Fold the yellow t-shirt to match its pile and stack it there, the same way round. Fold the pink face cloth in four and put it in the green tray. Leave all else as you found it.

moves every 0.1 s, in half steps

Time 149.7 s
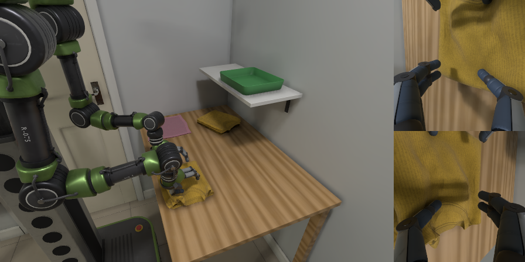C532 R487656404544575550570437533069t500457646i512543646m488543646e395603352 L476657434566574490426564479069t500544646i512457647m488457647e370605465

R436500533t500496499 L436500534
R436500533 L436500534
R436500534 L436500534
R436500534t500497500 L436500534t500503499
R436500534 L436500534
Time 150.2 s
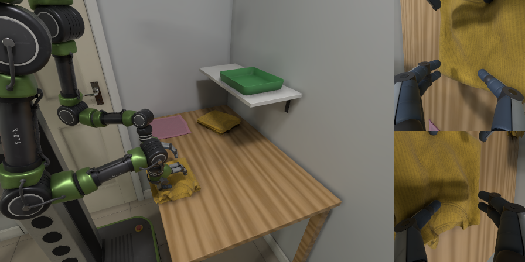C532 R474656410544575550570437533070t500455645i512543646m488543646e389600344 L463657441566574490426564479070t500544645i512457647m488457647e356602467

R436500534 L436500534
R438500534 L438500534
R444500531 L443502529
R450500526 L452500525t500502501
R461502521 L463500521
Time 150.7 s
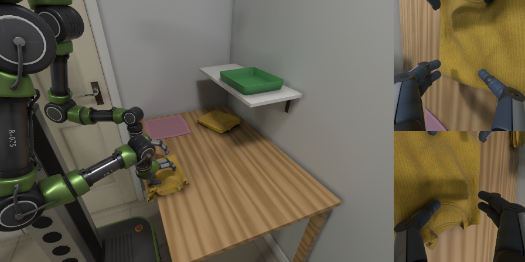C532 R462656417544574550570437533070t500455645i512543646m488543646e389598335 L451657447567574490426564479070t500545645i512457647m488457647e343598467

R471502515 L472500516
R484502509t500498501 L482502510t500501500
hold
Rt500498501
hold
R501500502t500498500
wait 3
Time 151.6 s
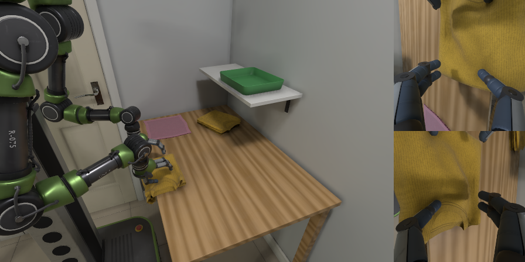C532 R459656418543574551570437533070t500456645i512543646m488543646e390598332 L448657449566574490426564479069t500544645i512457647m488457647e339597467

hold
Rt500497499
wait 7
Rt500498501
hold
Rt500499501
R500498500499500498500t500493500i500505500m500505500 L500498500t500508500i500495500m500495499
R500490500t500483499i500514500m500514500 L500488500502500499500t500518500i500486500m500486500
R498478501500498496500t500471498i500521500m500521500 L500478500504502498500t500529498i500479500m500479500
